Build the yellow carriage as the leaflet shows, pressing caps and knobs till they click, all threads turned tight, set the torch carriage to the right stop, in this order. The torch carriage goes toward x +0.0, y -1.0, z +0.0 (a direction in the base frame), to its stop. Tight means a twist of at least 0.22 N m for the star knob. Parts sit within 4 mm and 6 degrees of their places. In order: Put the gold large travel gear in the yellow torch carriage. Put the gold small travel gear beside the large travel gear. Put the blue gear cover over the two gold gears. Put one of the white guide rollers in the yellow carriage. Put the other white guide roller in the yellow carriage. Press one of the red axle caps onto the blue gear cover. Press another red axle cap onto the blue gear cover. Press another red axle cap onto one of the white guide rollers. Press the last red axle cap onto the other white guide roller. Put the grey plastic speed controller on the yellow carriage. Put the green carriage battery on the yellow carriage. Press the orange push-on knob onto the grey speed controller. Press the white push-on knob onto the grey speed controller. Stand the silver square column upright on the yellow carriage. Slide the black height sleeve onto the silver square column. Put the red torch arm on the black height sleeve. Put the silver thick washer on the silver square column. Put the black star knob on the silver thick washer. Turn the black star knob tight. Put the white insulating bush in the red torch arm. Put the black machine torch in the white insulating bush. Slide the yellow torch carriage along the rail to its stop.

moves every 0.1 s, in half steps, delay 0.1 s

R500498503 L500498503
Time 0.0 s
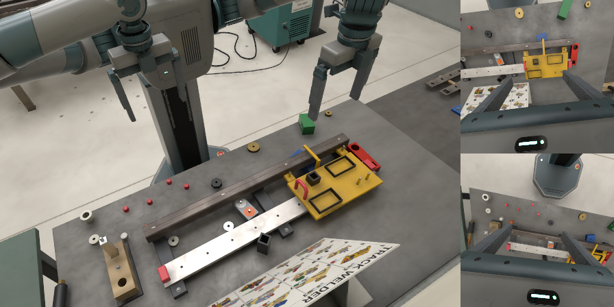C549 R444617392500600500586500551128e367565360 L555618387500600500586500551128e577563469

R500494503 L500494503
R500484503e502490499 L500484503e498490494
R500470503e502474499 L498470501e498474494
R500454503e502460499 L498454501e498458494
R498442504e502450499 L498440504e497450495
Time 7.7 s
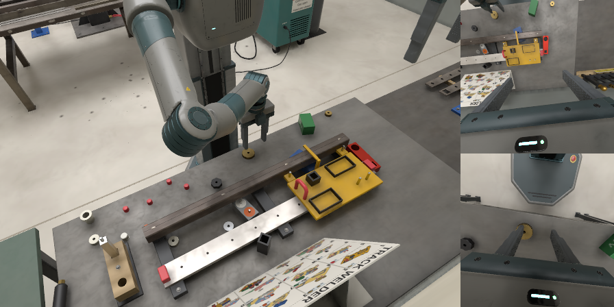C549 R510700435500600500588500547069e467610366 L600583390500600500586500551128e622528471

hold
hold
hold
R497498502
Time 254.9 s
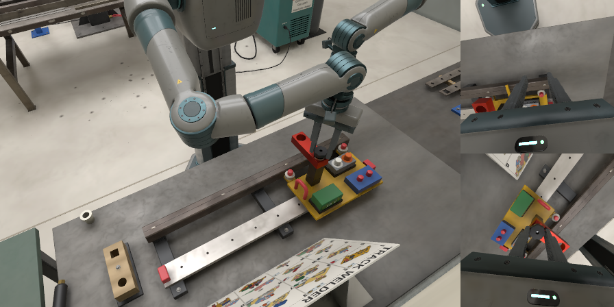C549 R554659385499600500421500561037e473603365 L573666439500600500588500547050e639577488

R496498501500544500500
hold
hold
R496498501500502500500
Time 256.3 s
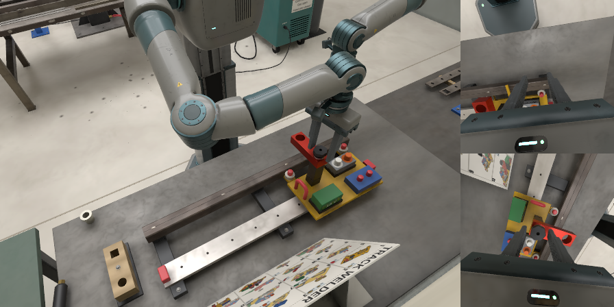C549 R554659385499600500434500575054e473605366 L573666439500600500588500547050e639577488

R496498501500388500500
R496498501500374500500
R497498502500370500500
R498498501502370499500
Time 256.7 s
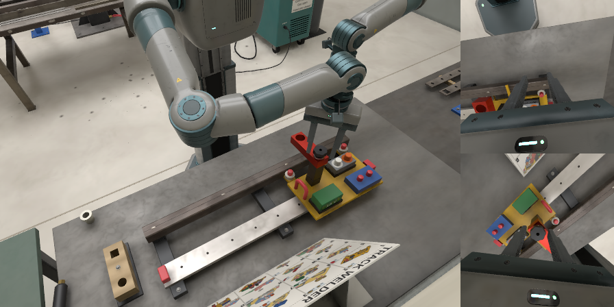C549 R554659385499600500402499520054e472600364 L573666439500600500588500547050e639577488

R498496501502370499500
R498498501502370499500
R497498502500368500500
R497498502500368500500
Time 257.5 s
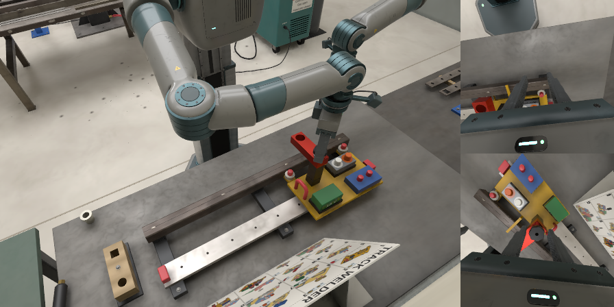C549 R554659385500600499478499402054e472592362 L573666439500600500588500547050e639577488

R498496501502370499500
R496498501501370502500
R496498501501368502500
R497498502500368500500
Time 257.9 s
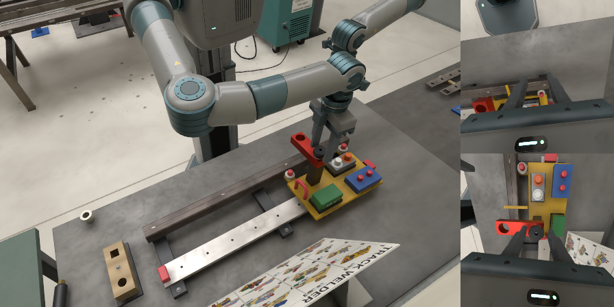C549 R554659385500600500553500415054e472589361 L573666439500600500588500547050e639577488

R498498501500368500500
R498498501500370500500
R496498501501370502500
R496498501501370502500
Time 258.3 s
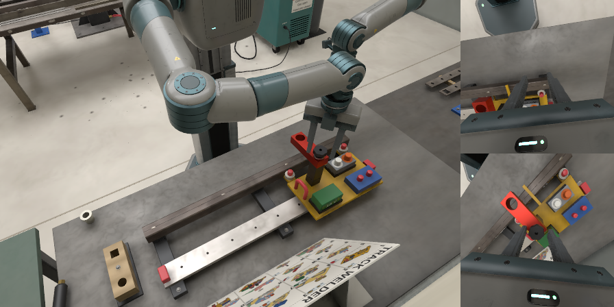C549 R554659385500600499597500477054e473586361 L573666439500600500588500547050e639577488

R497496500500370500500
R498498501500370500500
R498498501500368500500
R497498502501368502500
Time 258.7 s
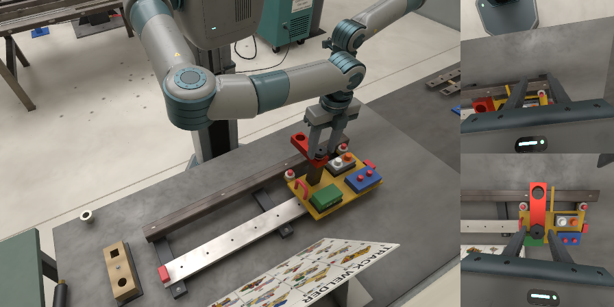C549 R554659385500600499586500551054e473584361 L573666439500600500588500547050e639577488

R496498501501368502500
R496498501500370500500
R497498500500384500500
R498498501500410500500
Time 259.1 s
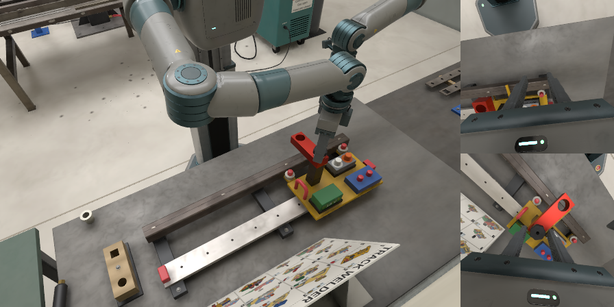C549 R554659385499600500534500594054e473582361 L573666439500600500588500547050e639577488

R498498501500442500500
R497498502500470500500
hold
hold
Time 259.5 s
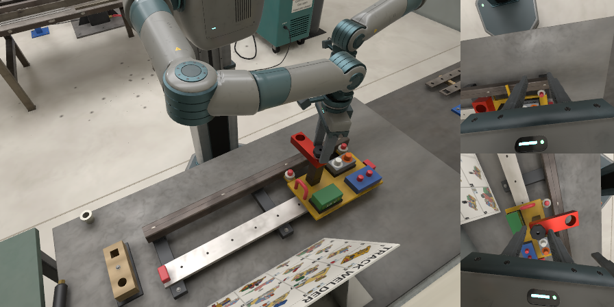C549 R554659385500600500492500600054e473581361 L573666439500600500588500547050e639577488

hold
R497498500500500500460
R497498500500500500460
R498498501500500500460
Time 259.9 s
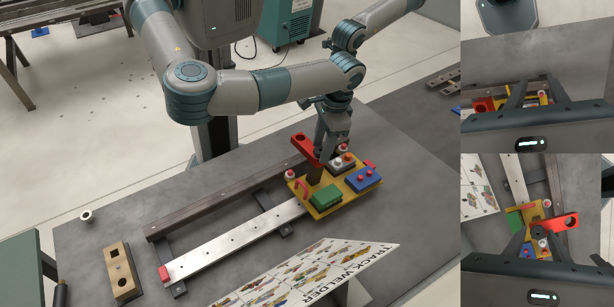C549 R554659385499600500491500600038e473581361 L573666439500600500588500547050e639577488

R498498501500500500490
R497498500500500500490
R497498500499500498490
hold
hold
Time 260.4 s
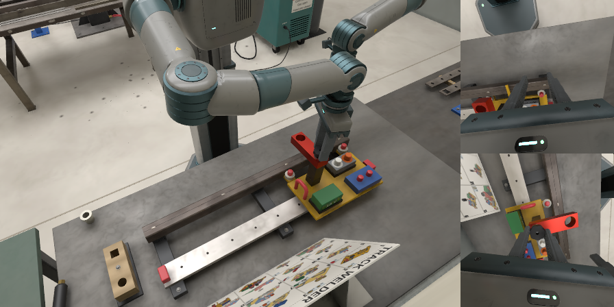C549 R554659385499600500491500600038e473581361 L573666439500600500588500547050e639577488

hold
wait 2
R497498500500516500500
R498500501500538500500
R497500502499572498500
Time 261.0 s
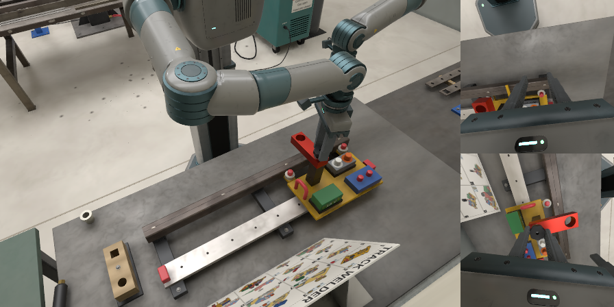C549 R554659385499600500493500600038e473581361 L573666439500600500588500547050e639577488

R497500502499602498500
R496500501499620498500
R497500500500628500500
R497500500500630500500
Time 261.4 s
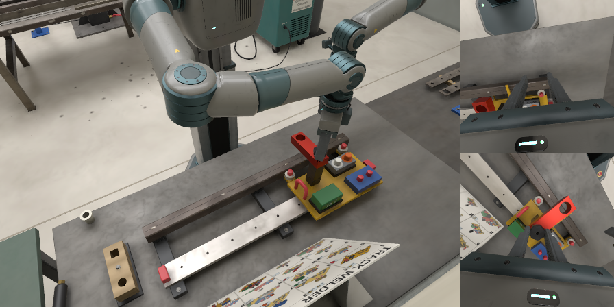C549 R554659385500600500552500586038e473583361 L573666439500600500588500547050e639577488

R497500500500630500500
R497500500500632500500
R496498501500632500500
R496498501498632501500
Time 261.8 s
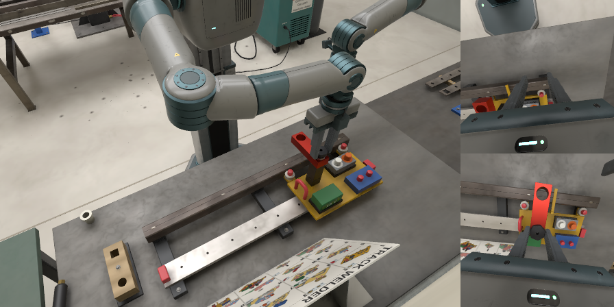C549 R554659385500600500594500534038e473585361 L573666439500600500588500547050e639577488

R497498502498630501500
R497498502498630501500
R497498502500630500500
R497498502500632500500
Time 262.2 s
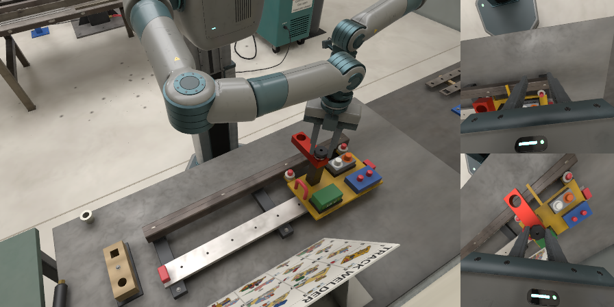C549 R554659385500600500591500459038e472587361 L573666439500600500588500547050e639577488

R497498502500632500500
R497498502500632500500
R497498502502630499500
R497498502502630499500
